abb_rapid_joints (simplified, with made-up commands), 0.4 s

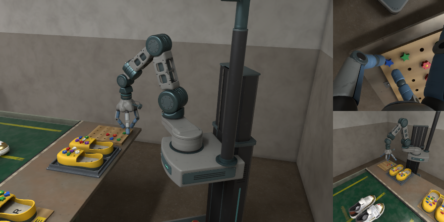R joints 83 -36 11 131 0 39 -40, 282 -373 34, 0 0 -100, 99 -10 0, 25, tips 0 -22 157, 124 0 139, 0 22 158, -124 0 138. Torso joints 536. Base. Camera 451 1114 722, -24 -90 -37, -97 25 2
MoveAbsJ [82.5,-36.3,10.6,130.8,-0.2,38.7,-40.4], v10, fine, tool0;
g_MoveTo 25.2;
Set_thumb [0.0,-22.1,157.4];
Set_index [123.6,0.0,138.6];
Set_middle [0.0,22.0,157.7];
Set_ring [-123.7,0.0,138.5];
Set_torso [535.7];
Set_base [0.0,0.0,0.0];

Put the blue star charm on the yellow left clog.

MoveAbsJ [82.2,-36.3,11.2,131.3,0.1,37.4,-40.1], v20, fine, tool0;
g_MoveTo 25.3;
Set_index [123.9,0.0,138.4];
Set_middle [0.0,21.4,157.6];
Set_ring [-124.1,0.0,138.4];
